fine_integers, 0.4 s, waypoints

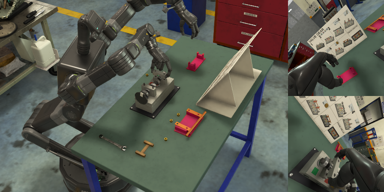R 459 32 983, -11 -30 -95, 94 -33 0, 69, tips 13 5 124, 23 89 125, 6 90 125, -10 43 56, -22 42 51. L 567 284 1062, 0 0 -100, -93 37 0, 46, tips 14 -16 125, 24 -76 125, 6 -77 125, -10 -40 66, -21 -39 59. Camera 797 -1372 2119, -22 71 -67, 97 23 -7
45937,3165,98265,23842,16967,-3942,6929,1339,517,12409,2329,8941,12520,575,8951,12490,-1008,4335,5576,-2202,4215,5070,56734,28392,106241,-17608,26013,-5,4563,1449,-1612,12476,2394,-7642,12515,597,-7709,12492,-1006,-3994,6634,-2103,-3909,5928

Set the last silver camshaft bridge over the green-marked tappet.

45935,3208,96910,23705,17106,-3921,5525,1543,2412,12309,2296,7969,12527,656,7967,12395,-1040,4274,5600,-2163,4216,5061,56720,28454,106203,-17600,25974,7,4614,1458,-1583,12400,2398,-7647,12513,594,-7715,12488,-1023,-4011,6564,-2065,-3913,5945
